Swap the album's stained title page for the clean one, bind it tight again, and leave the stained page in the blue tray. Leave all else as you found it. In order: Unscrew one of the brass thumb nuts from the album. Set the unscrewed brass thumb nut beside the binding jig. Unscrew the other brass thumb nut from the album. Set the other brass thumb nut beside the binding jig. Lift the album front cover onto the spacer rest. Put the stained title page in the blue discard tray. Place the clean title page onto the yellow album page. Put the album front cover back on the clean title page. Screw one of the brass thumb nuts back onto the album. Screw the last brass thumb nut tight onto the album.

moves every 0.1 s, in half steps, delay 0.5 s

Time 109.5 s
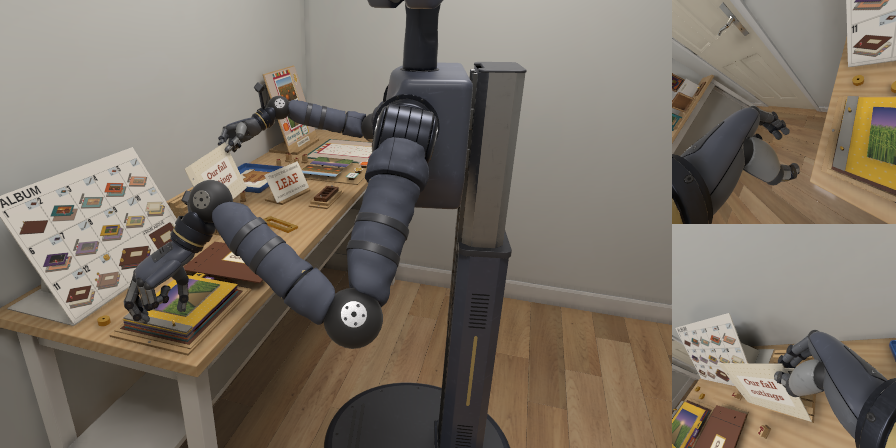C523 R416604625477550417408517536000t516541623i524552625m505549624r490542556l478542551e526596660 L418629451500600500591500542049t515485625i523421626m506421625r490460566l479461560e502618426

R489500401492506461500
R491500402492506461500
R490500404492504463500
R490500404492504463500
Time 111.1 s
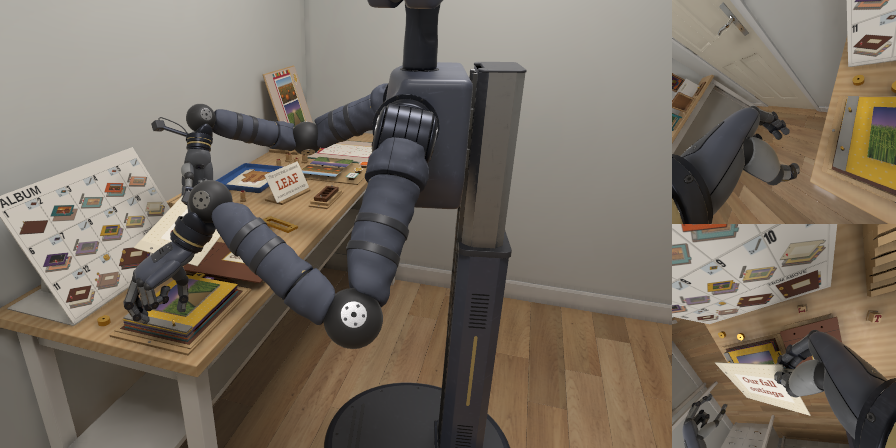C523 R408614539514532406484594529000t516541623i523552625m505550625r490543556l478542551e474595611 L418629451500600500591500542049t515485625i523421626m506421625r490460566l479461560e502618426

R500506492i495486493e493490494
R500502498i494489494e494494501
R500500500500500500500e497494503
Rt503536480m498481488
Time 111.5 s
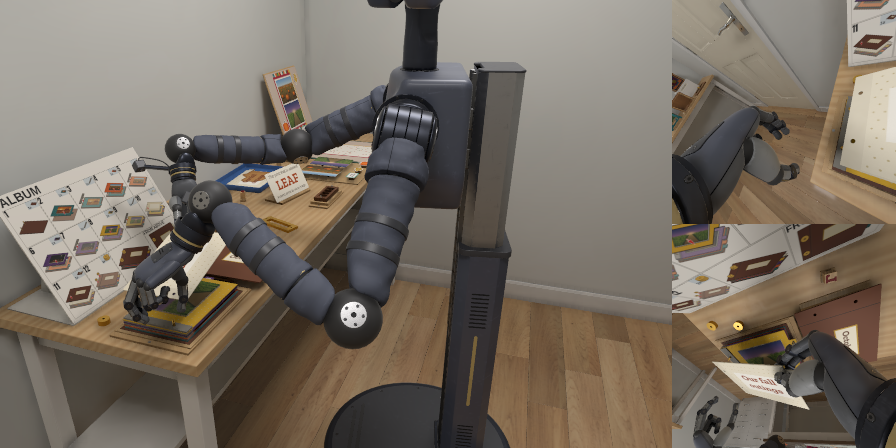C523 R407625522518523404506597525000t516540623i524551624m506550625r490543556l478542551e470593595 L418629451500600500591500542049t515485625i523421626m506421625r490460566l479461560e502618425

R500500500
Ri495487493
hold
hold
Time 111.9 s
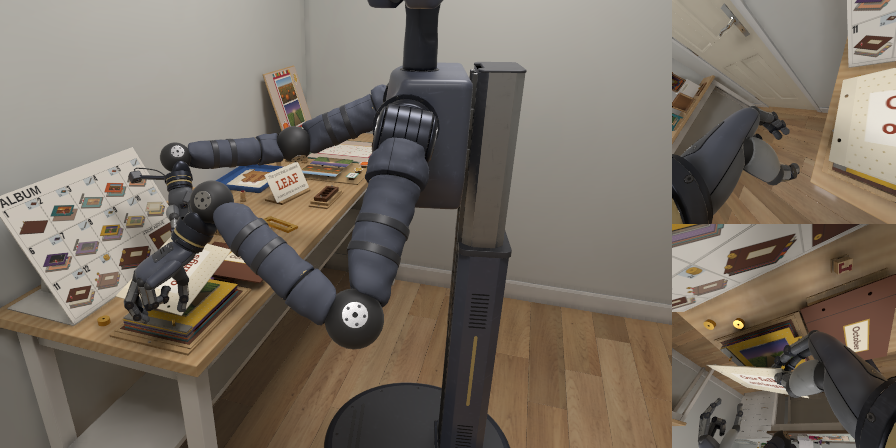C523 R406627520518522404509597524000t515540624i526550624m506551625r490543556l478542551e469591594 L418629451500600500591500542049t515485625i523421626m506421625r490460566l479461560e503618425

R502512500498502498500i493490495
R504524499
R504526499496504499500i494488494
R502522498i496485492
